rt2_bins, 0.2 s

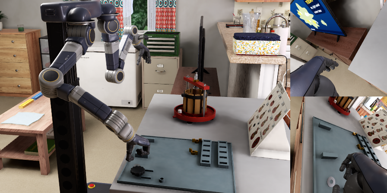R 375 -427 42, 0 1 -100, 60 80 1, 22, tips 17 21 106, 17 72 108, 6 44 74, -10 40 66, -21 39 60. L 238 449 255, 0 -9 -100, -48 -87 8, 96, tips 15 12 123, 21 -106 124, 4 -106 125, -13 -107 122, -28 -104 102. Base. Camera 629 -1590 715, -18 93 -32, 98 18 -1

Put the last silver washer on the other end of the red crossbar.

0 128 126 120 128 128 128 196 128 128 128 128 128 128 128 128 128 128 128 128 128 128 128 128 128 128 128 128 128 0 128 128 128 128 128 128 128 128 128 128 128 128 128 128 128 128 128 128
